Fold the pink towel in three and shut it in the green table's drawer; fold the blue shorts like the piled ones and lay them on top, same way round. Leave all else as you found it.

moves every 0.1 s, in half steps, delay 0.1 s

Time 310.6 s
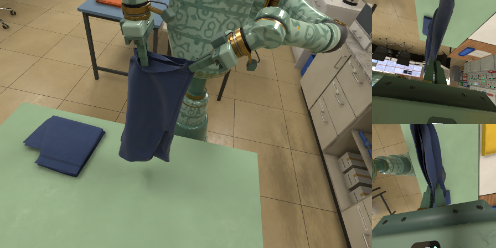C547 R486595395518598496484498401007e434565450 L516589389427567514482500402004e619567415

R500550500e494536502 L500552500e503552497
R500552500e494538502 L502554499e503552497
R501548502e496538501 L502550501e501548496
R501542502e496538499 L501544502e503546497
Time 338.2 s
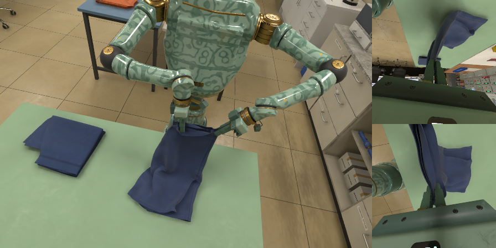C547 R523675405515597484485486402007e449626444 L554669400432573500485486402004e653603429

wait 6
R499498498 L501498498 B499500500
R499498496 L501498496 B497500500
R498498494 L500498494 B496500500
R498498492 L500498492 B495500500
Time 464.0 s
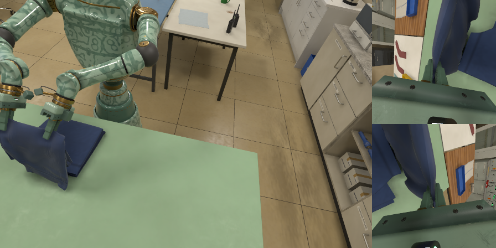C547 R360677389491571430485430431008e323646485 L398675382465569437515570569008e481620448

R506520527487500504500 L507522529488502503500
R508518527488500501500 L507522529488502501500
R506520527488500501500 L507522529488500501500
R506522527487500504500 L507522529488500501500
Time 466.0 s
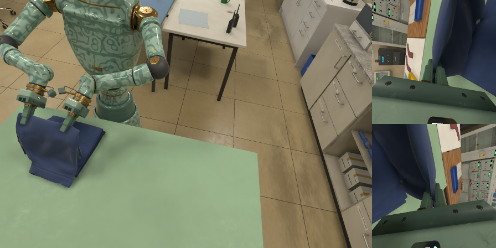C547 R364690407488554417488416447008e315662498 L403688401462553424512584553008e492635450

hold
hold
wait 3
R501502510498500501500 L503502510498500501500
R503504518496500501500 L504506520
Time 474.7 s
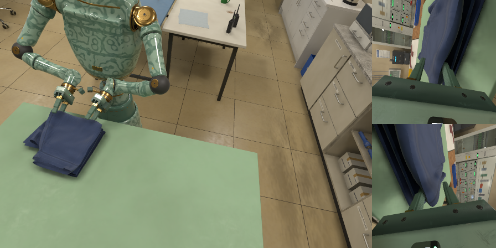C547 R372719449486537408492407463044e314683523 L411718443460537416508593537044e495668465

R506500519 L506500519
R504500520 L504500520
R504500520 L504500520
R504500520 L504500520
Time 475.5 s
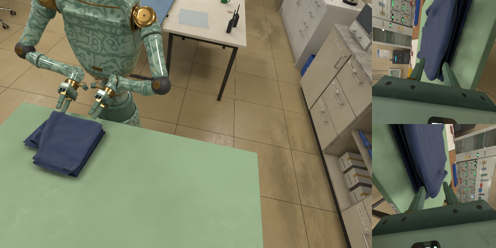C547 R374719457486538408492407463044e314686528 L413718451460537416508593537044e496672469

R505486524504498499500 L507486523506500498500
R504488522506500498500e497500505 L504488522
R504492513 L502492514502500499500
hold
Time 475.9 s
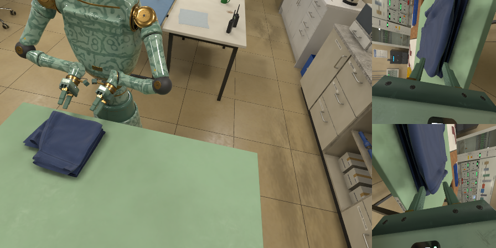C547 R375716462487540410491409460044e313686530 L414715456460540417509591540044e498673470

hold
hold
hold
R496480501508502500507 L506480498508496498507
R492458500518502497513 L509460495517494493513
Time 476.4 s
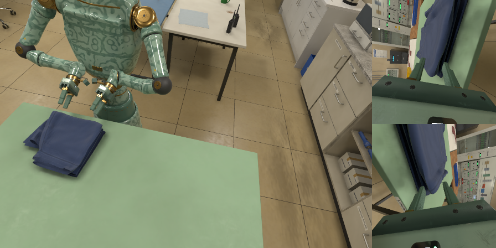C547 R375716462487541410491409460044e314686530 L414715456461541418509591541044e498673470

R492450500522500496500 L511452495521494492500
R491450498520500496507e497494490 L509452495519494492507e507482490
R491450498520502496500e503498489 L511452495519494492500e503484489
R492450500520502496506e511504488 L508452493519494492506e500490492
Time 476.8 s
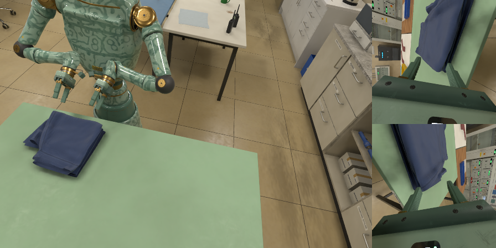C547 R373705462488555417489416447064e312685529 L416704455467554423512584554064e501670469

R494450502522502496500e520508490 L508452493518492491500e496494493
R491450498522502496500e528512488 L510452493520492490500e493490490
R487454483522502496500 L510456478522494491500
R482460468524500497500 L509462460524496491500
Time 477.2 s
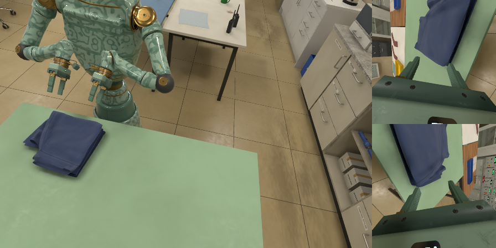C547 R371694462489567427485426434070e316686527 L419694453474567431515574566070e500667467

R480460460526500496500 L508462450524498491500
R480462460526502496500e544496450 L509462452524498491500
R480462462526502496500e518472432 L509460453524496491500
R480460460526502496500e476434418 L509460453526496490500
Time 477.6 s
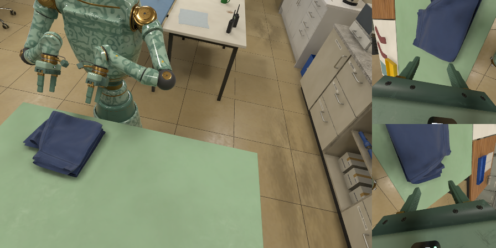C547 R367686453490580441483441421070e325687519 L420686443481580443518560578070e501657461

R479460458526502496500e446402416 L509462452526496490500
R478460461526500496500e441390428 L509462452524498491500
R477462465526500496500e452394443 L510462455524498491500
R477462465527502494500e466400454 L510460455524496491500
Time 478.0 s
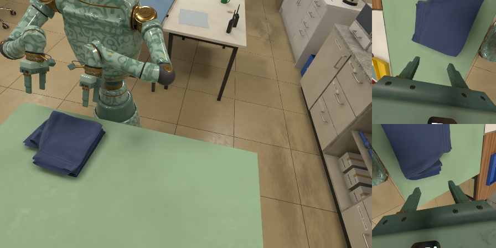C547 R362678444492590458481457412070e316669501 L422678432488591460520542588070e500646455

R479460464527502494500e478404461 L507460454524496491500
R482462466524502495500e487414469 L508462456522498491500
R487476479514500498500e494448481 L505476474513498496500
L502492493
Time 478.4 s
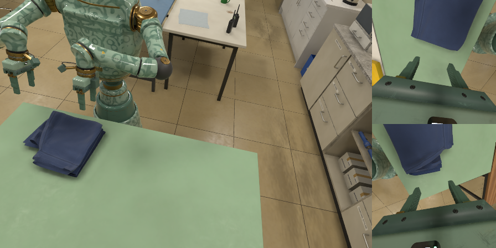C547 R358670436494597476479475406070e311648492 L424670423495597476521525595070e495636452

R501498502 L501498502500500500500
hold
hold
hold
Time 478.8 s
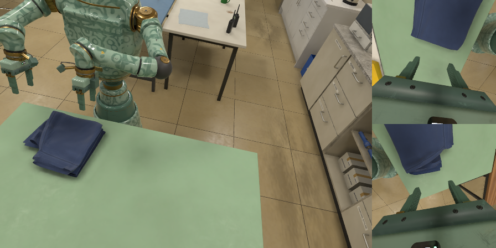C547 R358669436495597476479476405070e311646492 L424669423495597477521524595070e495636451

hold
hold
hold
hold
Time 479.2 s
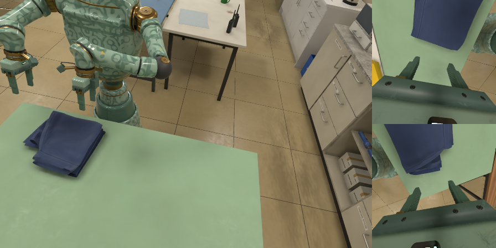C547 R358669436495597476479476405070e311646492 L424669423495597476521524595070e495636451

hold
hold
hold
hold
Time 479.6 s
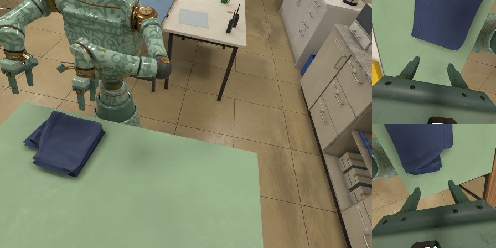C547 R358669436495597476479476405070e311646492 L424669423495597476521524595070e495636451

done
